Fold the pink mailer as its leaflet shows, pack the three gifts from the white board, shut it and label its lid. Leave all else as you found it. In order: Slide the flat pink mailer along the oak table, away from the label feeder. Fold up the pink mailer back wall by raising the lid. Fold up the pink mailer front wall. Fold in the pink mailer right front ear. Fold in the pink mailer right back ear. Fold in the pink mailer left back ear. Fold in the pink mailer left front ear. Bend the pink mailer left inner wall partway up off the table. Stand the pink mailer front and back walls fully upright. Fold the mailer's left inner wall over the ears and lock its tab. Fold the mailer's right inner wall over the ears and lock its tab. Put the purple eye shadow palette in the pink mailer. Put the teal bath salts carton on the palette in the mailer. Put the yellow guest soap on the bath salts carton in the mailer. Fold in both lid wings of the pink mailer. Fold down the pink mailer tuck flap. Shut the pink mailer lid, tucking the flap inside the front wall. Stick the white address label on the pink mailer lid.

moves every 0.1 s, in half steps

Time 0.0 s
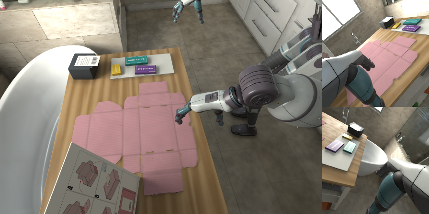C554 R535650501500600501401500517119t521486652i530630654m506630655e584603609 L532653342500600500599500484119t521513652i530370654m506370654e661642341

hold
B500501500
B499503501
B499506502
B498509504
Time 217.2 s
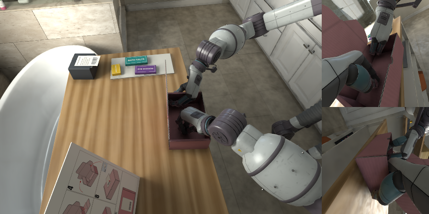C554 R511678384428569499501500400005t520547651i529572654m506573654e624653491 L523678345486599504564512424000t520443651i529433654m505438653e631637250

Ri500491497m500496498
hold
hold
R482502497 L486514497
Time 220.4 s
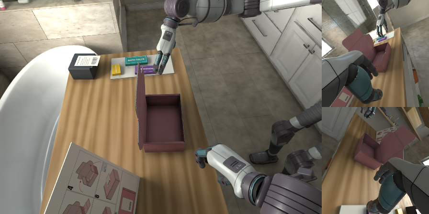C554 R499661425481598502467496406068t521513653i530602654m506602654e611630500 L535648294491599512560515422042t521473653i530411654m506411655e655617222

R510532577495528474500
R512532577493528474500
R512528571493526476500
R509518547497516484500
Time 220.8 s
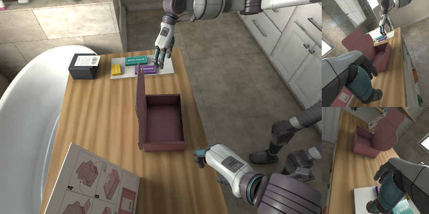C554 R502667440498600499450499414069t521513653i530603654m506602654e615629505 L535648294491599512560515422042t521473653i530411654m506411655e654617222

hold
R500502500
hold
hold
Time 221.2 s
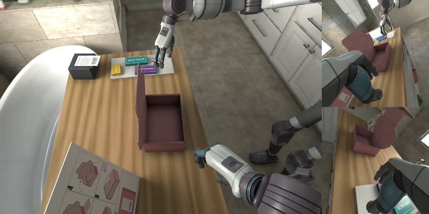C554 R502668441500600500449500414069t521513653i530603654m506602654e616629506 L535648294491599512560515422042t521473653i530411654m506411655e654617222

hold
hold
R502500498 L500498500
R504498498
L500498500
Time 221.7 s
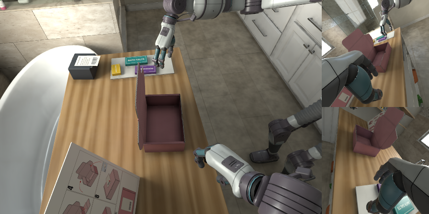C554 R503667441499600500449500414069t521513653i530603654m506602654e616629506 L535647294491599512560515422042t521473653i530411654m506411655e654617222

hold
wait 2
B502500500
B513500500
B529500500
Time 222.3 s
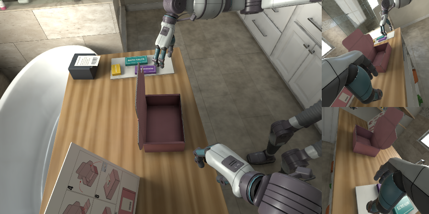C554 R502667441499600500449500414069t521513653i530603654m506602654e615629506 L534647294491599512560515422042t521473653i530411654m506411655e653617222

R492506500500500498500 B545500500
B551499500
B549499499
B537500499
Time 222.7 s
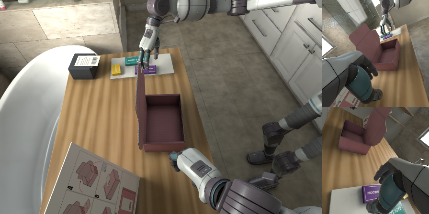C554 R482669438500600500449500414069t521513653i530603654m506602654e596629503 L514649292492599512560514422042t521473653i530411654m506411655e634617219

B519500500
hold
hold
hold
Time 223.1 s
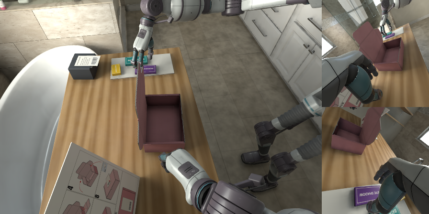C554 R478667438500600500449500414069t521513653i530603654m506602654e591629503 L511647291491599512560515422042t521473653i530411654m506411655e629617219

hold
hold
hold
hold
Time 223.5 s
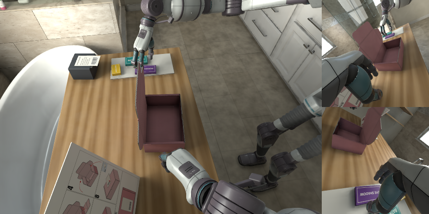C554 R478668438500600500449500414069t521513653i530603654m506602654e591629503 L510648291491599512560514422042t521473653i530411654m506411655e629617219

hold
hold
hold
R502506500500484500500t500502500i500499500
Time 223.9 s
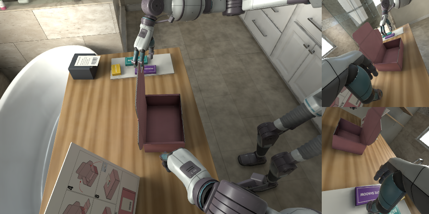C554 R478667438500600500449500414069t521513653i530603654m506602654e591629503 L510647291491599512560515422042t521473653i530411654m506411655e629617219

R508508498500468500500t500505500i500497500m500499500
R512510499500460500500t500501500i500499500
R514510499500460500500
R512510499500458500500t500499500
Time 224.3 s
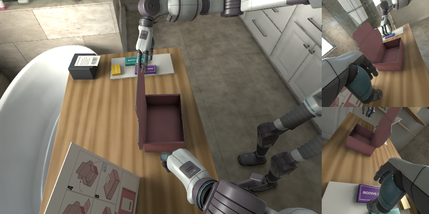C554 R480669438500600500471500404066t521515653i530601654m506601654e589629500 L510647291491599512560515422042t521473653i530411654m506411655e629617219

R512510501500458500500
R512512499500460498500
R510512499502462498500
R506520498502476500500
